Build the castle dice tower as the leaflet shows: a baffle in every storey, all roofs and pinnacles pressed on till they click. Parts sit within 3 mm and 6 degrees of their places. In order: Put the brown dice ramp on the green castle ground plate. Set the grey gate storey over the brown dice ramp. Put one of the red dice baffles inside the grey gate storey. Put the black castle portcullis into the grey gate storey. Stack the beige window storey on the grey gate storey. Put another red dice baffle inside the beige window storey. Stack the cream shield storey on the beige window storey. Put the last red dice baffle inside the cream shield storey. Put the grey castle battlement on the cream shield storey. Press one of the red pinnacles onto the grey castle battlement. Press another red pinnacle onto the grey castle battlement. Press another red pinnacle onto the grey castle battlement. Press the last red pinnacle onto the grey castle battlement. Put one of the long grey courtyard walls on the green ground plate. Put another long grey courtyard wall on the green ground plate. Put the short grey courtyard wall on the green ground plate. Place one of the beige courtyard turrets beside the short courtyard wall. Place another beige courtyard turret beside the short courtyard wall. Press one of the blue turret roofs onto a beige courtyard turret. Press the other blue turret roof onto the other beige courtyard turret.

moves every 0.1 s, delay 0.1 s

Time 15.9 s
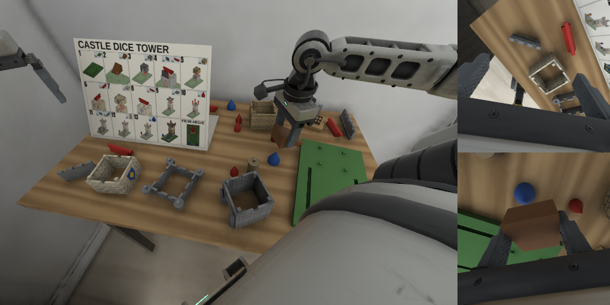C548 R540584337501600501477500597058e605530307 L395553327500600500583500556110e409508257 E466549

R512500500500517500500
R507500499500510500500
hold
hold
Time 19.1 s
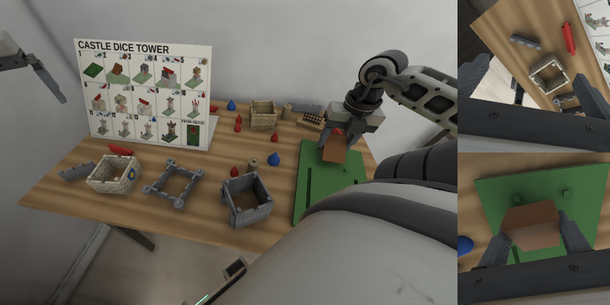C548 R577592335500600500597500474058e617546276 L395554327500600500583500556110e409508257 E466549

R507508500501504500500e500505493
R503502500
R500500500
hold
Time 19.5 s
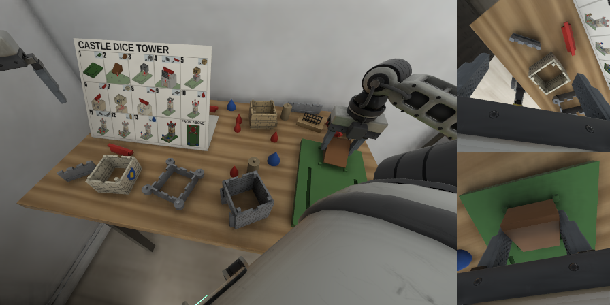C548 R580595335500600501594500467058e617547273 L395554327500600500583500556110e409508257 E466549

hold
hold
R499501500498500500500
R499503500498500501500
R499505500
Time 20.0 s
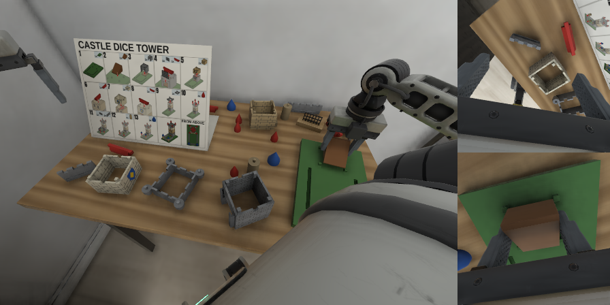C548 R579596335500600499594500467058e617547274 L395554327500600500583500556110e409508257 E466549

R500506499
R500506500
R500506500
R500503500499500500500
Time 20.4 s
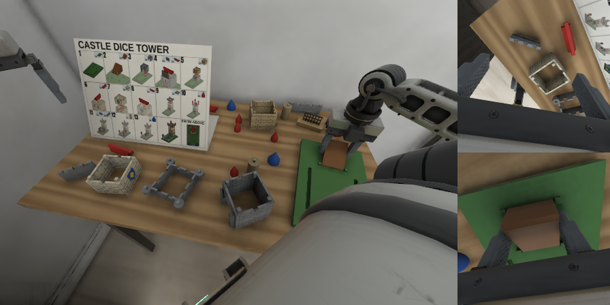C548 R579598335499600499594500467058e617547273 L395554327500600500583500556110e409508257 E466549

R500501500
hold
R500501500500500500500
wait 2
R500502500500500500514
hold
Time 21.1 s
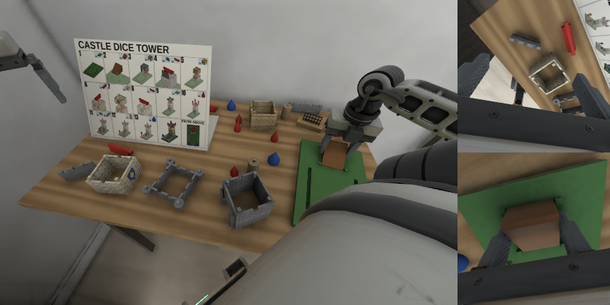C548 R579598335500600498594500467058e617547274 L395554327500600500583500556110e409508257 E466549

hold
hold
R500493500
R500482500e499503501
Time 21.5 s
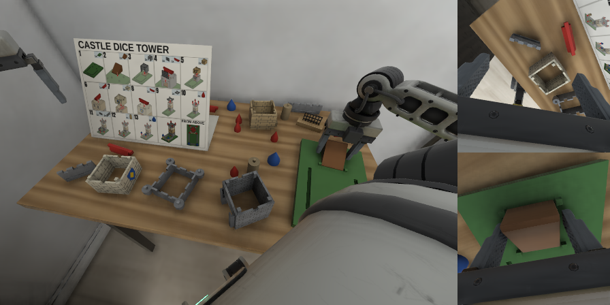C548 R579599335500600498594500467072e617547274 L395554327500600500583500556110e409508257 E466549

R499470497499497500500e500495504
R496459494497491501500e503480507
R491455487494486501534e504472509
R486456481493484501500e502474510
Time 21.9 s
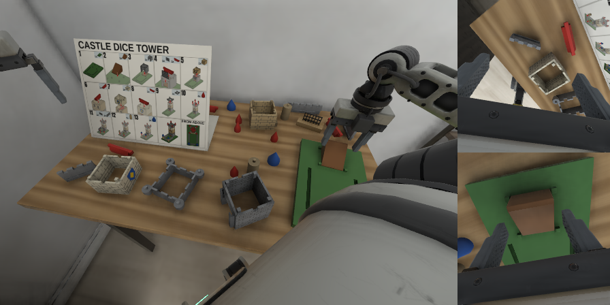C548 R579587333499600497596500472072e617543275 L395554327500600500583500556110e409508257 E466549

R480460476493484501500e502475508
R474465471493483501500e501475509
R468471468493483500500e497478515 Le500500501
R464477468493483500500
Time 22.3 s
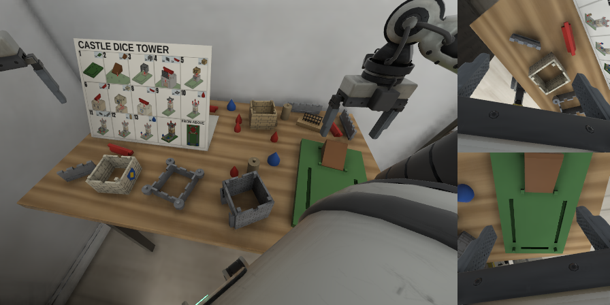C548 R570569323500599487600500497106e618532279 L395554327500600500583500556110e409508257 E466549

R461484469493483500500
R459489470493484499500
R457492472493485499500
R455496474494487499500
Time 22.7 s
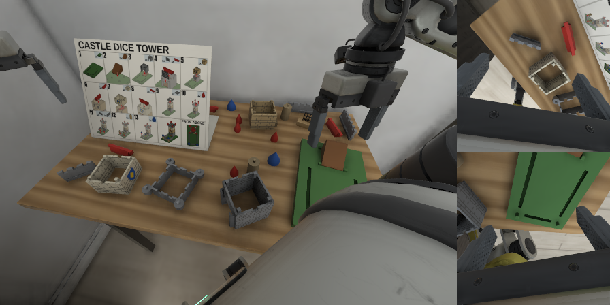C548 R554561310506598479598499522106e614528292 L395554327500600500583500556110e409508257 E466549

R453501477496492500500
R451506480498497500500
R450511484
R451516487e450500540
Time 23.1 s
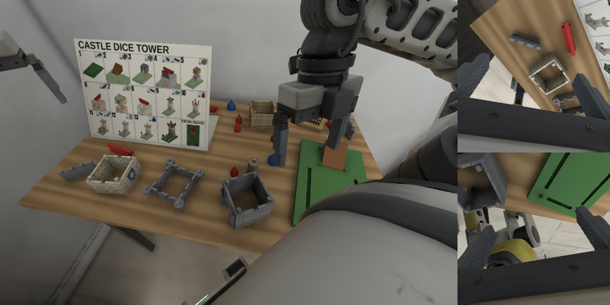C548 R534561300510596474594499535106e598527315 L395554327500600500583500556110e409508257 E466549

R455523490
R461531494
R471535497
R484532499
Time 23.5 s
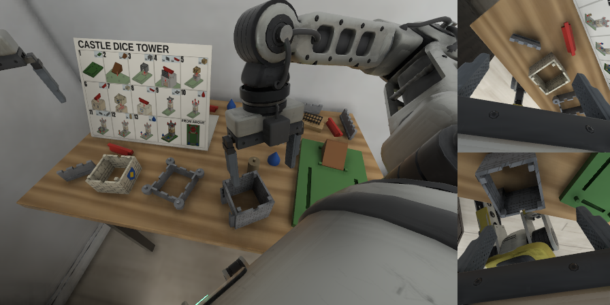C548 R515570296511596474594499535106e578529330 L395553327500600500583500556110e409508257 E466549

R494523500
R498511500
hold
hold
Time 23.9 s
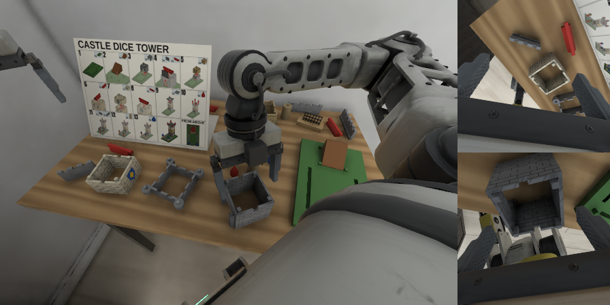C548 R511580295510596474594500535106e574533331 L395553327500600500583500556110e409508257 E466549

hold
R500510500500500501500
R500520499
R500524499
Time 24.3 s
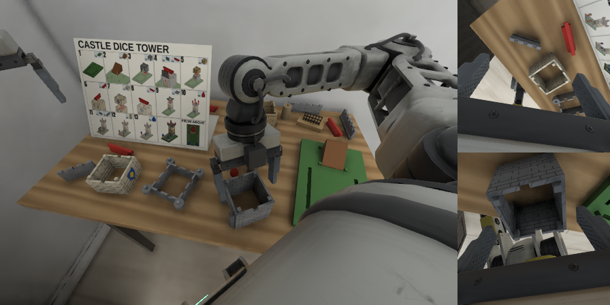C548 R511583295509596474594500534106e575534331 L395553327500600500583500556110e409508257 E466549

R500522500
R500514500
hold
hold
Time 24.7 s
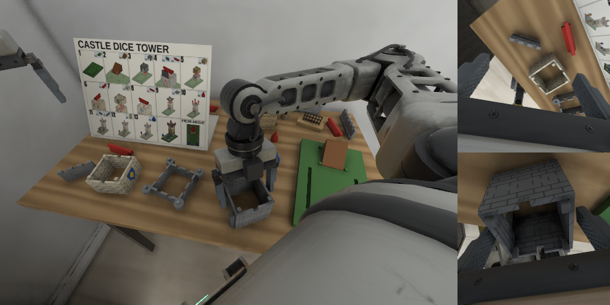C548 R511591295509596474594501535106e575538331 L395553327500600500583500556110e409508257 E466549

R500500500500500500460
R500500500500500500460
R500500500500500500460
R500500500500500500490
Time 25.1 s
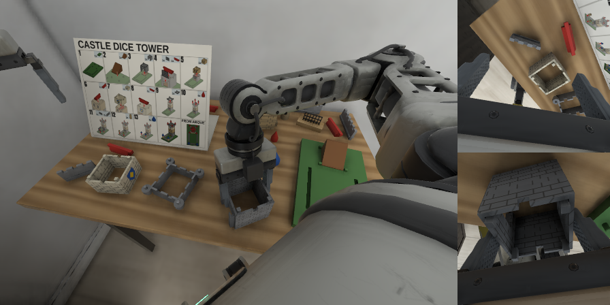C548 R511591295509596474594501535088e575538331 L395553327500600500583500556110e409508257 E466549

R501498501500500500490
R505491503500499500490
R511483506500497500500
R524480512500491500500
R538481519500485500500
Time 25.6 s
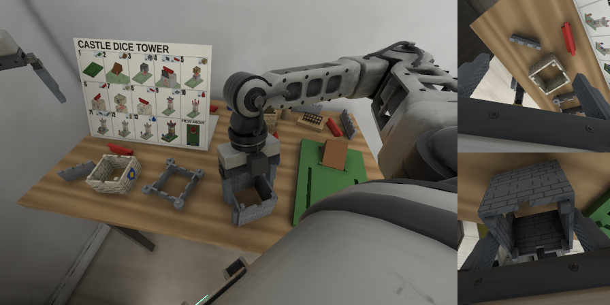C548 R513587296509596474593501536088e578536330 L395553327500600500583500556110e409508257 E466549

R545484523500483500500
R547486525500482499500
R547487525501481499500
R547488525501481500500
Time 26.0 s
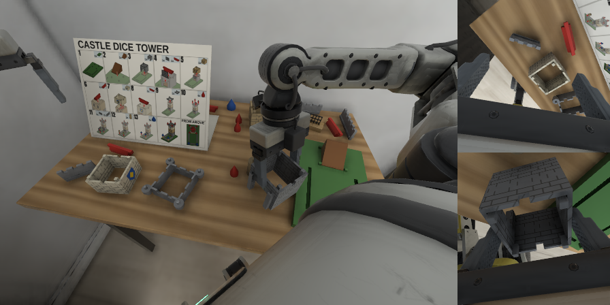C548 R531580306515596477582501558088e595531318 L395553327500600500583500556110e409508257 E466549

R548488525500481500500
R548489526500481499500
R548490526501482499500
R548491526501482499500
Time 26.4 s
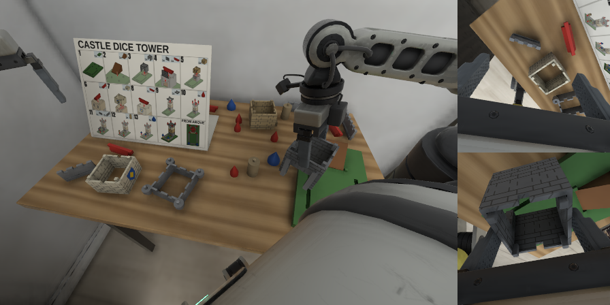C548 R552575317521596483562501579088e608527302 L395553327500600500583500556110e409508257 E466549

R547493526500481499500
R545496525500482499500e510489474
R537501520500488500500e507485478
R526505514501494499500e504485485
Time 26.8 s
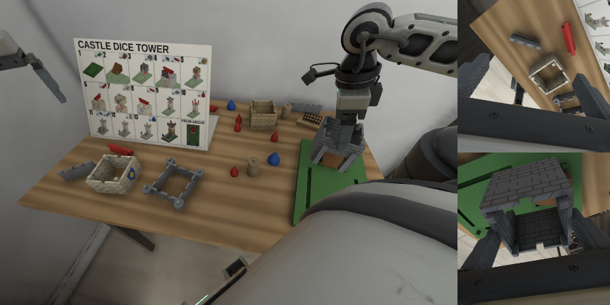C548 R572572327525596489539501592088e615524289 L395554327500600500583500556110e409508256 E466549

R513505508
hold
R501500501500500500500
R500500500
